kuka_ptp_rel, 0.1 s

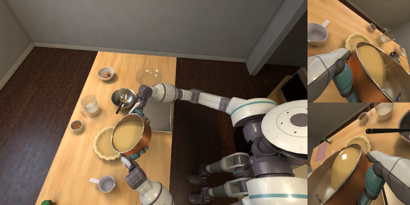R joints 45 42 -18 96 84 -83 64, 689 -215 158, -30 86 -41, 78 -2 -62, 119, tips 9 -32 140, 23 160 134, 3 149 143. L joints 47 18 -26 103 59 -84 83, 687 -54 158, -26 -88 -40, -78 -5 62, 119, tips 9 32 140, 22 -158 135, 3 -150 142. Torso joints 544. Camera 576 302 1207, 1 -57 -82, -100 -7 4

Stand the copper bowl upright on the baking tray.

R: PTP_REL {A1 0.32, A2 -0.08, A3 -0.17, A4 -0.38, A5 0.41, A6 -0.57, A7 0.31}
L: PTP_REL {A1 0.25, A2 -0.12, A3 0.07, A4 -0.43, A5 0.60, A6 -0.55, A7 0.21}
